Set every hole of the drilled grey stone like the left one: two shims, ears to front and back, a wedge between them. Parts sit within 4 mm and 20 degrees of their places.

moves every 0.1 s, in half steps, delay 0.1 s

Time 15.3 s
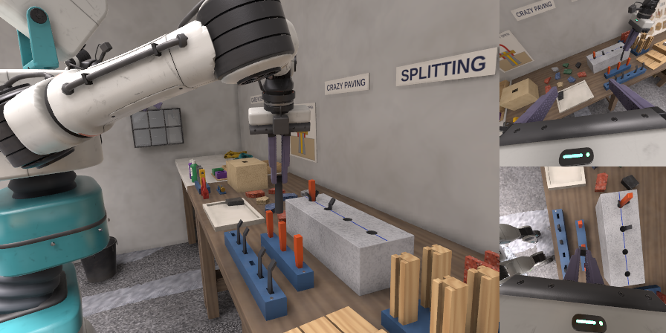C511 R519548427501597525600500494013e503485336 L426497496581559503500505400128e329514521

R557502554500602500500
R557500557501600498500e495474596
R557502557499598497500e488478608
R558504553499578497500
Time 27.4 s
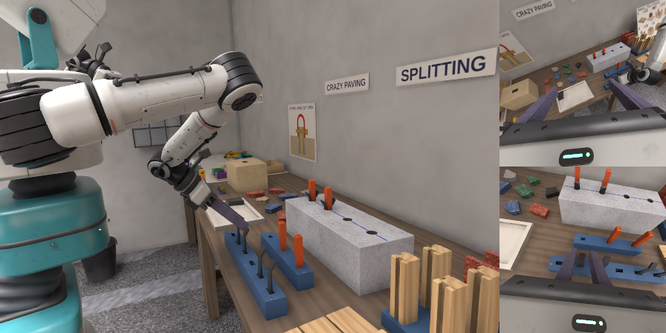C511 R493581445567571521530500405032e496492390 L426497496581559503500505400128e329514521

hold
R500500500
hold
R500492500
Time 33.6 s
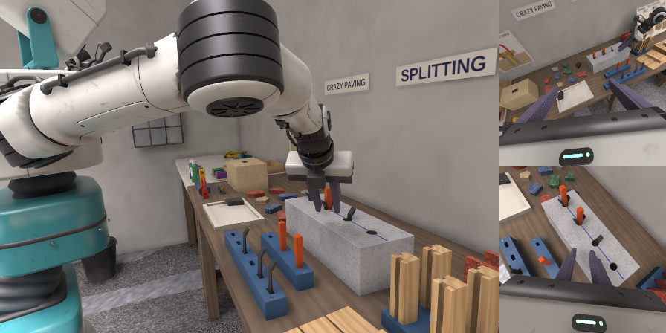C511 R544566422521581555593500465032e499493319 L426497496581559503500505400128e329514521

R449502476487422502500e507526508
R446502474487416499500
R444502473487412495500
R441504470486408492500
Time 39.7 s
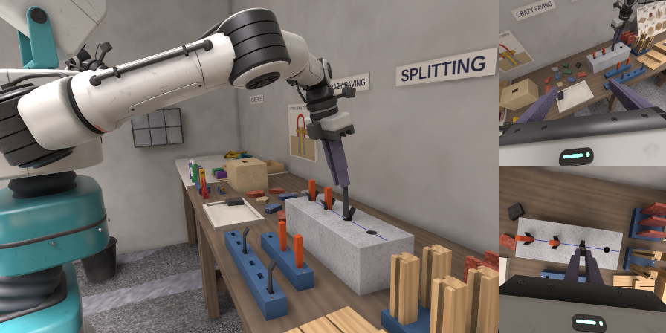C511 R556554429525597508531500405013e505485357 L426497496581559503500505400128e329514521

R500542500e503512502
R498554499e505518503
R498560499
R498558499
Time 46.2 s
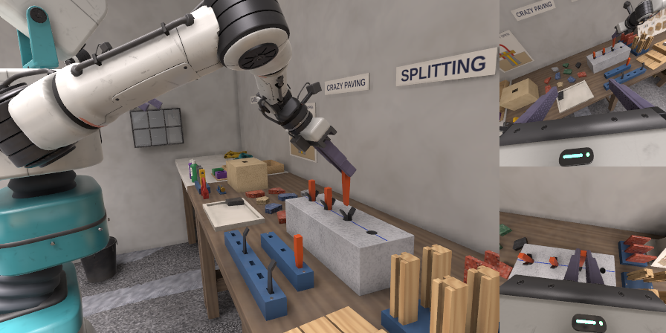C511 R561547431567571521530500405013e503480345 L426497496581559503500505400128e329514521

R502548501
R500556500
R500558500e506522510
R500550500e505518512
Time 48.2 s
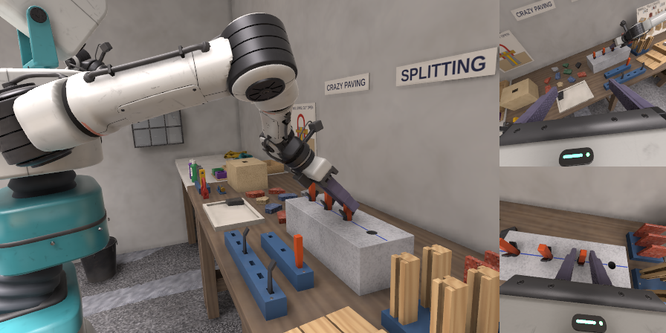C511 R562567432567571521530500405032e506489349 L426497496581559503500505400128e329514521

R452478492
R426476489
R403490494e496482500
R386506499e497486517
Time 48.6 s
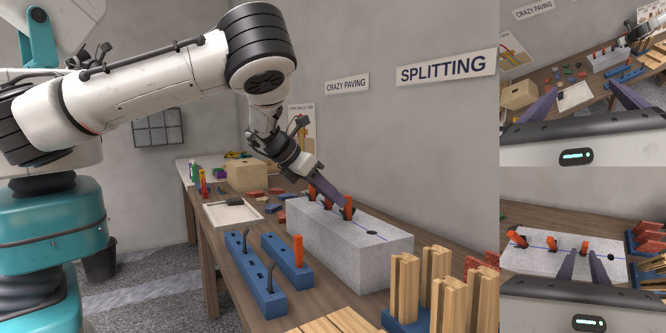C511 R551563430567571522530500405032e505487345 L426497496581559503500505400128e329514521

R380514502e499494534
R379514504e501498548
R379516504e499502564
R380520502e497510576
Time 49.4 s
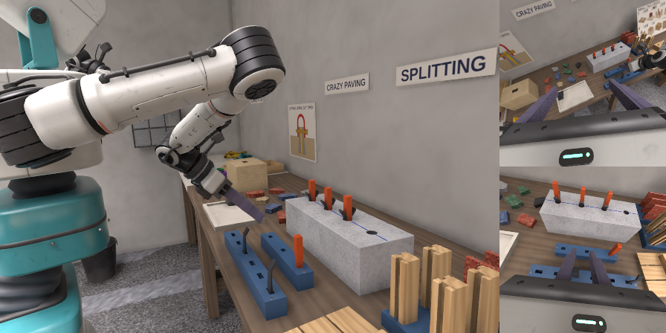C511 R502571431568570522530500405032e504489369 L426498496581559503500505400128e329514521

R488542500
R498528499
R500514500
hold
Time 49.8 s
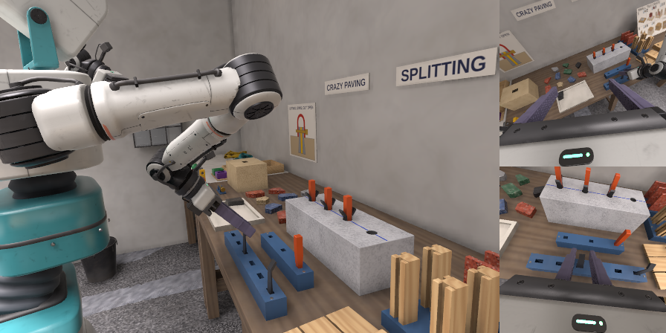C511 R498580431568571521530500405032e503496375 L426497496581559503500505400128e329514521

hold
hold
R500500500500500500477
hold
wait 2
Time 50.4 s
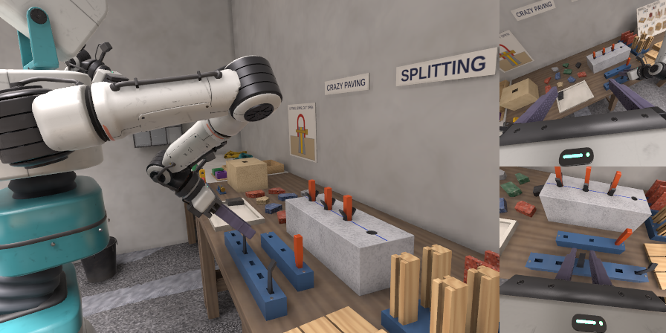C511 R498580431567571521530500405032e503497375 L426497496581559503500505400128e329514521

hold
hold
R500494500
R502480501500500500495
R502462501e498470492
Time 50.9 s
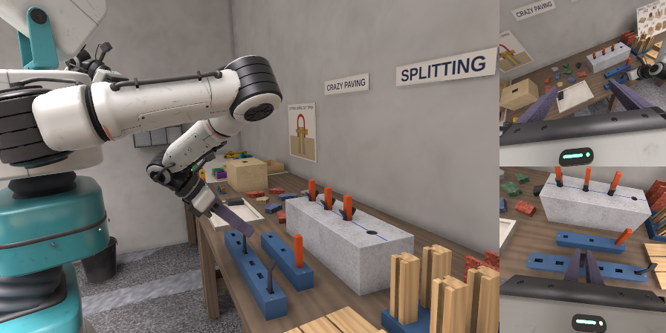C511 R497580431567571521530500405013e503496375 L426497496581559503500505400128e329514521

R500446500e500458484
R503434499e499454477
R507428499e498452471
R519418499e498448455
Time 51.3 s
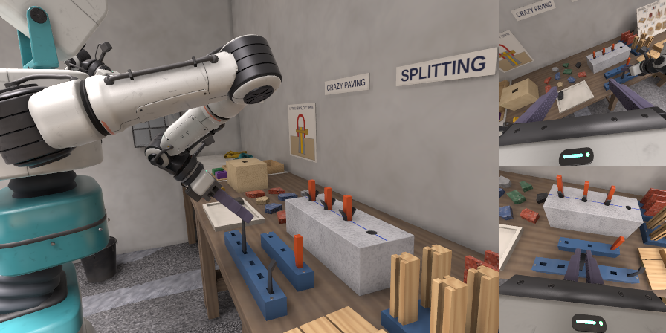C511 R498569431567571521531500405013e503488372 L426497496581559503500505400128e329514521

R534406496e497448436
R559414485e499458412
R586444472e502482394
R605472464e502506389
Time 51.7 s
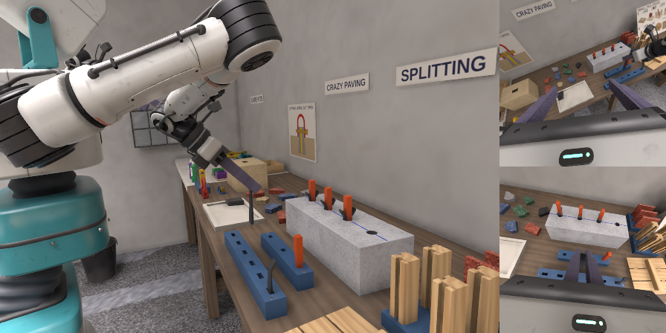C511 R506550429567571521530499405013e502478357 L425497497581559503500505400128e329514521

R612490459e499520399
R614500456501500498500e494526408
R614502456e491528417
R613502458e490526432
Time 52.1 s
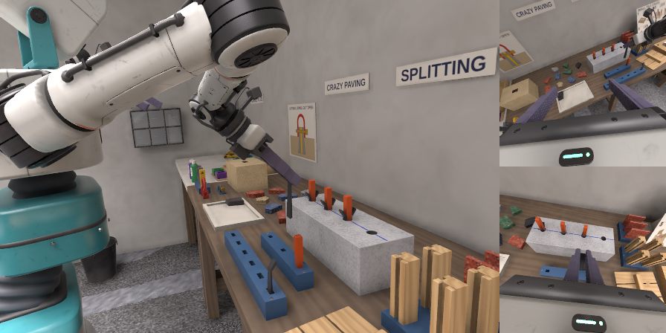C511 R530547420567571521530500405013e502481335 L426497496581559503500505400128e329514521

R613502458e490522449
R605504464e493520464
R592508475e497514485
R570510489e502506501
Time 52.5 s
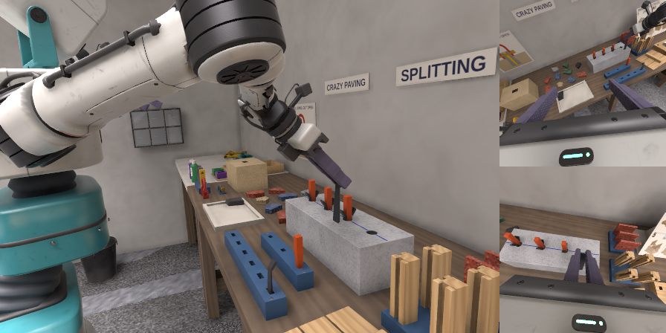C511 R554547411567571521530500405013e500486323 L426497496581559503500505400128e329514521

R545506498
R524504502
hold
hold
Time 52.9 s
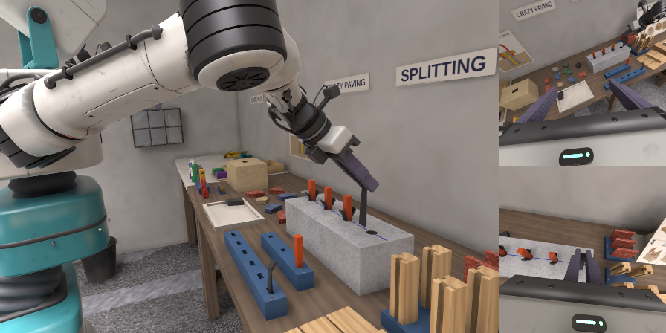C511 R566549409567571521530499405013e500487324 L426497496581559503500505400128e329514521

hold
hold
R512502502502500501500
R524504506
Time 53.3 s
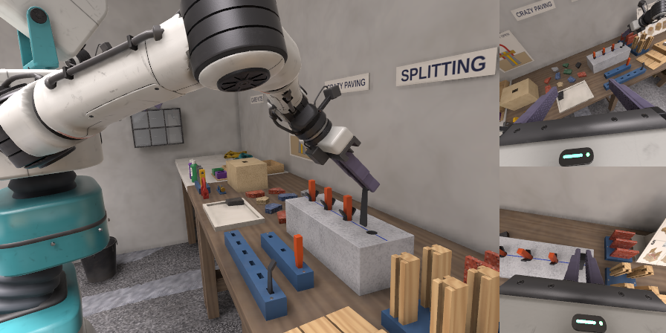C511 R566549409568571521530500405013e500487324 L426497496581559503500505400128e329514521

R526512507
R523518508
R513526505
R504530500
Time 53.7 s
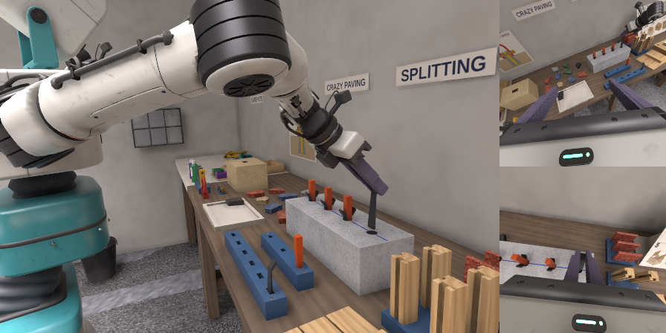C511 R572553411567571522530500405013e502489327 L426497496581559503500505400128e329514521

R500542500
R500552500
R500560500e507516513
R500560500
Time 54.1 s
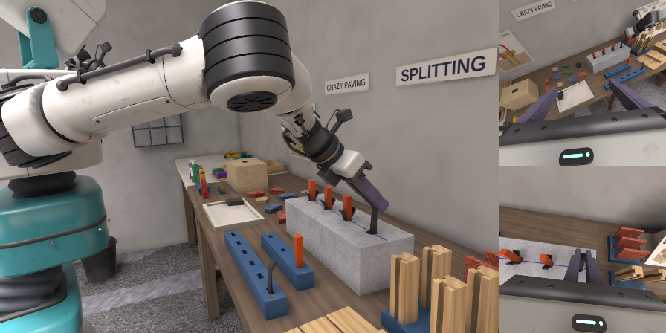C511 R572563411567571522530500405013e503492328 L426497496581559503500505400128e329514521

R500546500
R498530499
R500514500
R500504500
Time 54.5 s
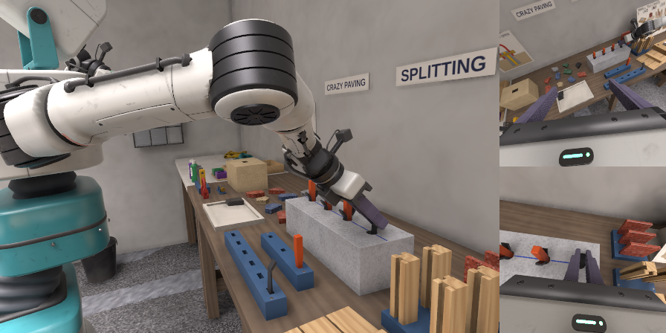C511 R572572411567571522530500405013e504496330 L426497496581559503500505400128e329514521

hold
hold
R500500500500500500519
hold
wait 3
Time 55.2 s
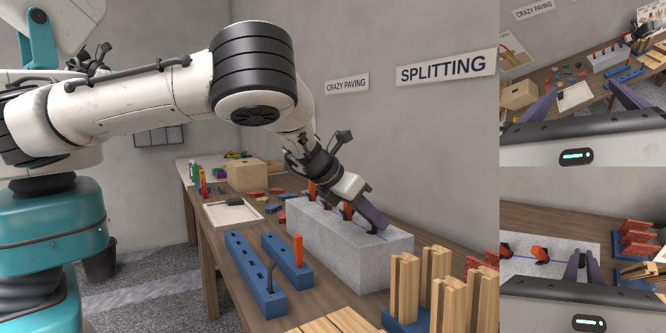C511 R572572411567571522530500405028e504496330 L426497496581559503500505400128e329514521

hold
R497494498
R490484497
R479474493500494500500
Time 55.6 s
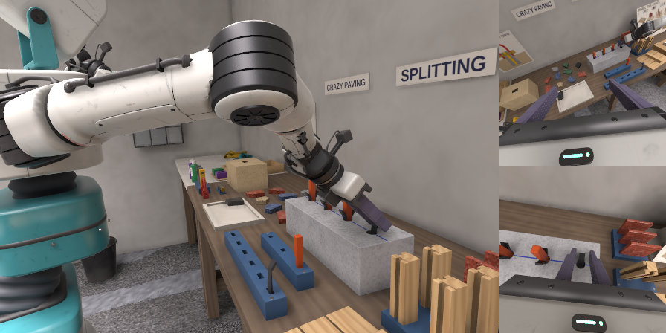C511 R572572411567571522531500405032e504496330 L426497496581559503500505400128e329514521

R466470488499484502500
R459474484497466505500
R459486484495448509500
R460496485494438510500
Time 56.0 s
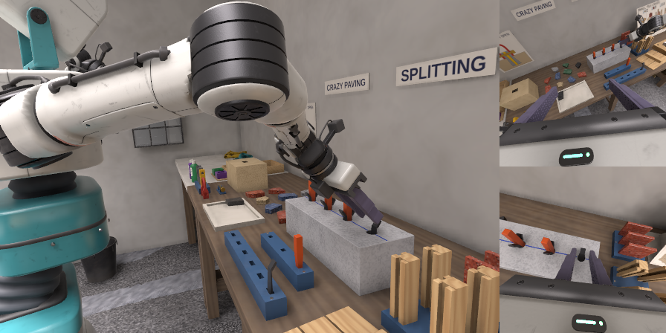C511 R565566409563572530543500410032e500494320 L426497497581559503500505400128e329514521

R462498486493438508500
R464498487494442506500
R462502486493442505500
R462504486491440504500e493524484
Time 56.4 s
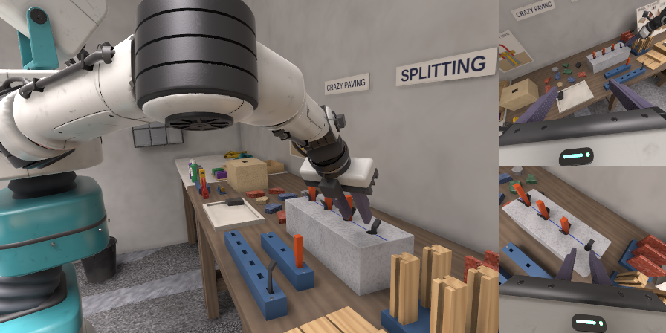C511 R556565405539577549578500438032e493496308 L426497496581559503500505400128e329514521

R456504485489434503500
R450504483489424503500
R446502482487418502500
R442502481487414499500
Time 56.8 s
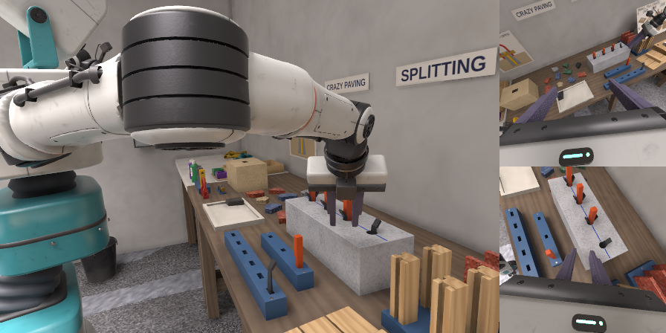C511 R547566401510582556599499483032e493499306 L426497496581559503500505400128e329514521

R440504480486410497500
R439504478485408494500
R436504476486404492500e524484548
R434506475486402488500
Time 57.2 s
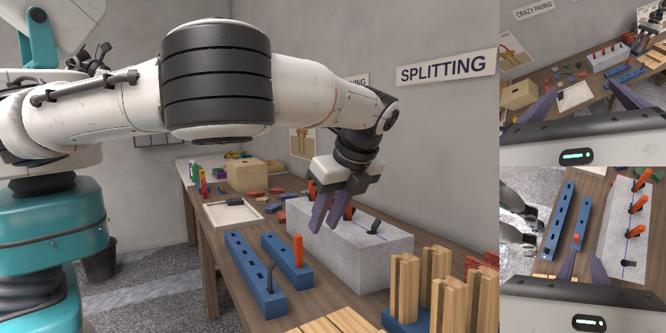C511 R534566397478588542588499548032e498499314 L426497496581559503500505400128e329514521

R436508476490400485500
R437510477493400484500
R440518476495400484500
R442530477497400485500e506496515
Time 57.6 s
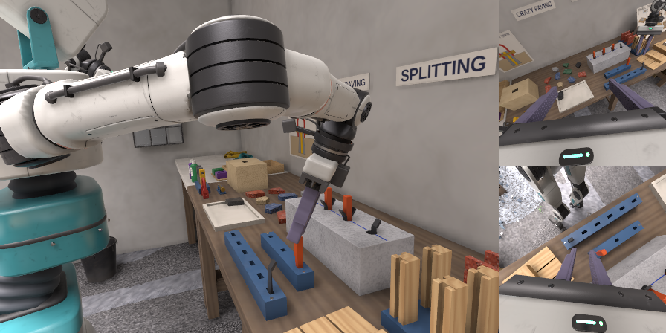C511 R520568392466594512530499595032e501497321 L426497496581559503500505400128e329514521

R452540483500420488500e504500509
R474546490500452491500e503508504
R488544493502480497500e503512504
R497532498500494500500
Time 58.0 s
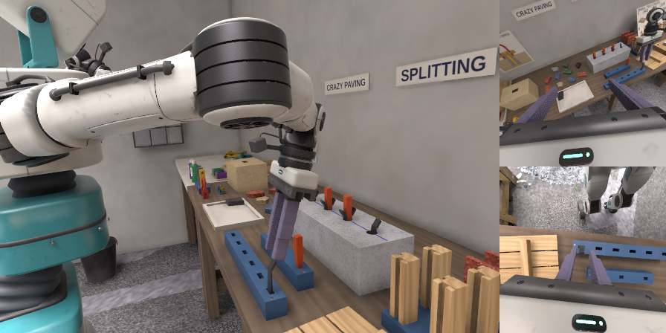C511 R510576388475597492472500596032e502497323 L425498497581559503500505400128e329514521

R500520500
hold
hold
hold
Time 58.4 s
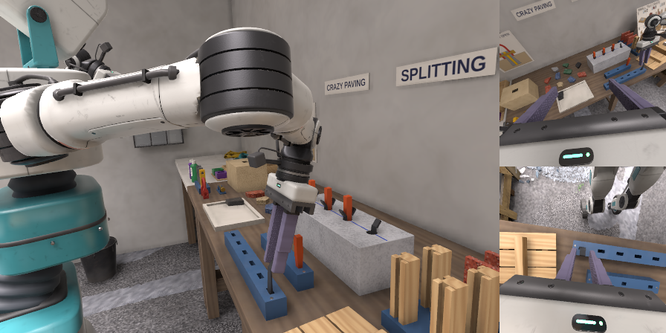C511 R509581387475597492469500595032e502499324 L426497496581559503500505400128e329514521

R500498500500502500477
hold
hold
hold
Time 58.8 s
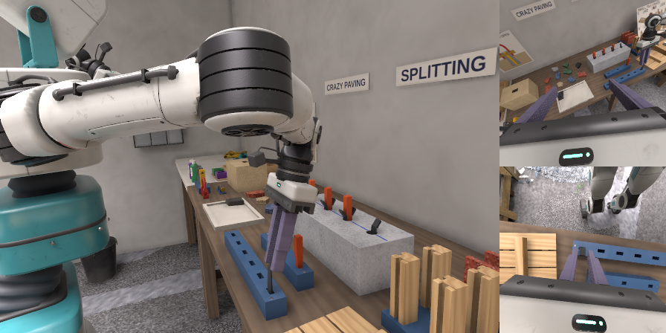C511 R509581387475597492470500595014e502499324 L426497496581559503500505400128e329514521

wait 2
R500494500500500500495
R500484500
R500466500
R500448500
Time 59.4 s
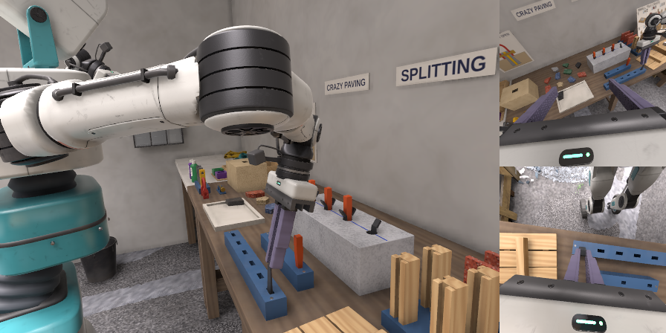C511 R509579387475597492470500595013e502498323 L426497496581559503500505400128e329514521

R501438498500516500500
R506434497500548500500
R510432494499576502500e478482458
R513430493501592503500e473486453
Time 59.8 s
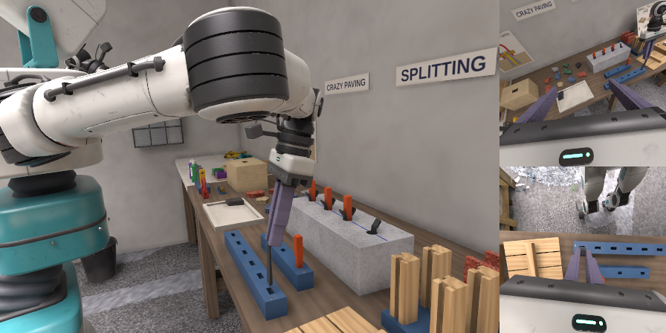C511 R510567387475597496487500599013e500495319 L426497497581559503500505400128e329514521

R518432496500598500500e472490452
R523440499500600500500e473494458
R531454506499600502500e480496470
R539468512499600502500e487500482
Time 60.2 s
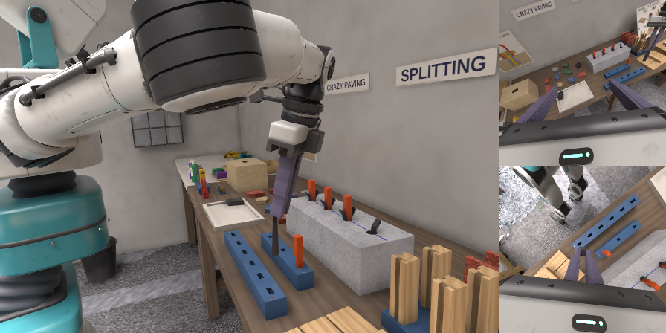C511 R514552386479597515556499583013e494492309 L426497496581559503500505400128e329514521

R548482517499600502500e491494488
R556492522500600500500
R561498527500602500500
R561502530500602500500
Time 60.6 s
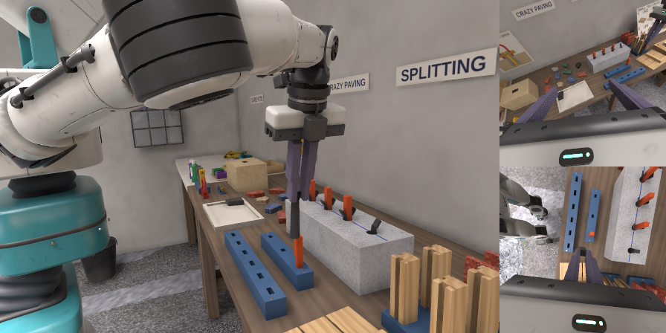C511 R524547390495597525598500521013e492491307 L426497496581559503500505400128e329514521

R562502532500600500500
R563502535500600500500e521470548
R566502537500602500500
R567500540498602499500
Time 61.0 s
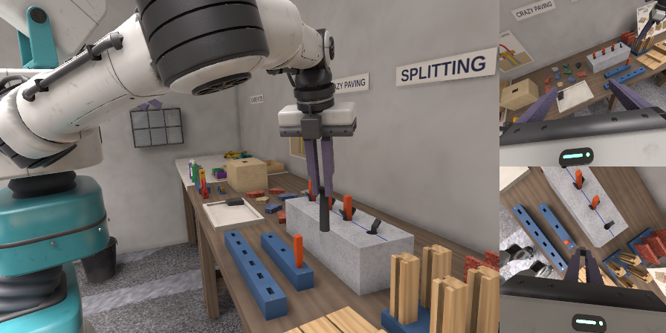C511 R538548397513597522585500447013e496487315 L426497496581559503500505400128e329514521

R566504537498586499500
R567508532501562498500
R555510524503536499500
R537508516501514498500
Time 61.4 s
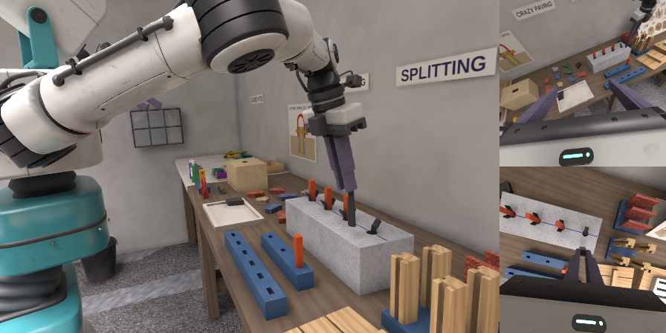C511 R553549405524597509536500407013e502482332 L426498497581559503500505400128e329514521

R520504509
R508502502
hold
R500498500
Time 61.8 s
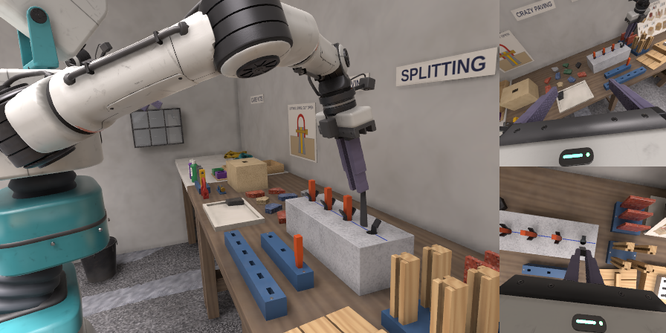C511 R559550407525596508530500405013e503483337 L426497496581559503500505400128e329514521

hold
R506500501
R516504504
R522510505
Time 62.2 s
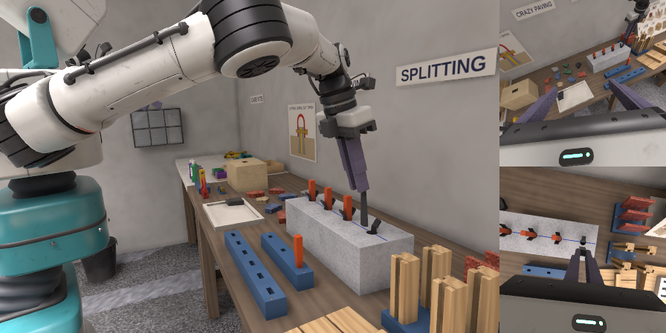C511 R559550407525596508531500405013e503483337 L426497496581559503500505400128e329514521

R519518506
R511524504
R504528500
R501536498
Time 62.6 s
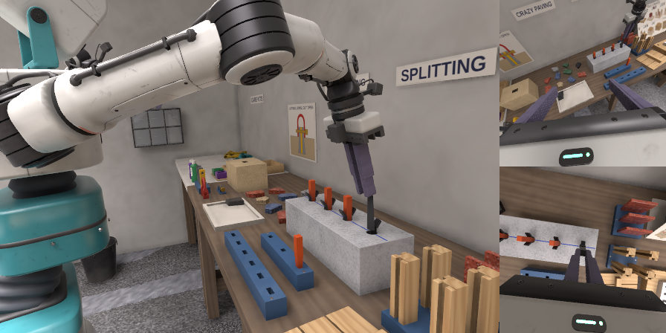C511 R563554408525597508531500405013e504485341 L426497496581559503500505400128e329514521

R500548500
R498558499e503514502
R498560499
R498550499
